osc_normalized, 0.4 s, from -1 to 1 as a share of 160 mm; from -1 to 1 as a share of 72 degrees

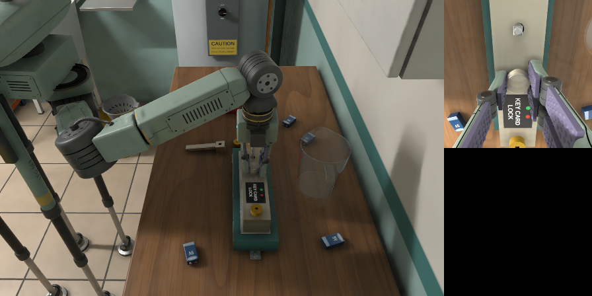R 740 -176 122, 1 0 -100, 100 9 1, 23. Base. Camera 730 -742 702, -9 73 -68, 99 10 -2

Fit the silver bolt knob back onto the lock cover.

[-0.001, 0.001, -0.045, 0.000, 0.000, 0.000, 0.80, 0.000, 0.000, 0.000]
